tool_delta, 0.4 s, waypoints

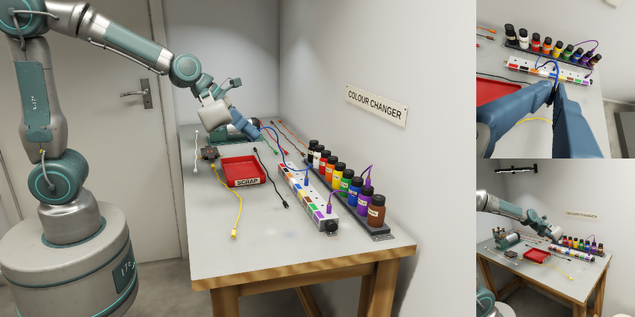R 31 307 886, 70 72 -2, 7 -9 -99, 8. Base. Camera 506, -2 39 92, 100 4 0

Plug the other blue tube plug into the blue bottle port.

R643543522504546504492 B500500500
